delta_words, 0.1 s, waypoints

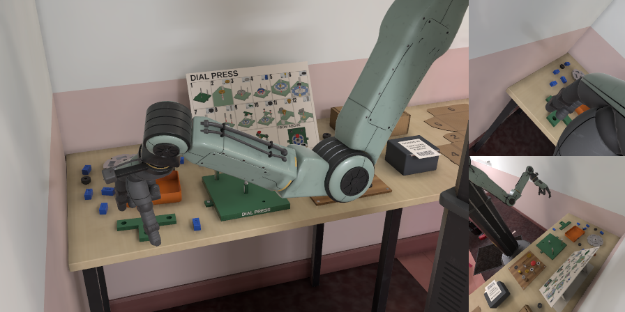R -187 562 806, 0 100 0, -52 0 85, 115, tips 19 -13 147, 30 125 149, 8 126 150, -13 48 80. Base. Camera 1588, -1 47 88, 100 1 0

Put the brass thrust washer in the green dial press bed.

R down 20 tipaway 0t500500500i500500500m500500500r500500500 B500500500
